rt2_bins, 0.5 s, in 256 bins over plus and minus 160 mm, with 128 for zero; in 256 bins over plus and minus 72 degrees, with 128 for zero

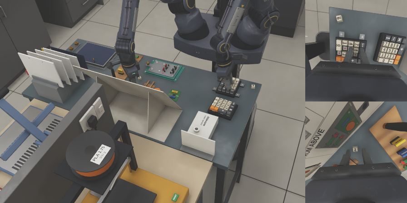R 486 -306 36, 0 0 -100, -68 -74 0, 36. L 366 135 46, 0 24 -97, 100 -3 0, 23. Camera 1436 345 1106, -59 -35 -73, -40 91 -11

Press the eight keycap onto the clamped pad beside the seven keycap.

0 128 128 128 128 128 128 172 128 128 131 120 128 128 203
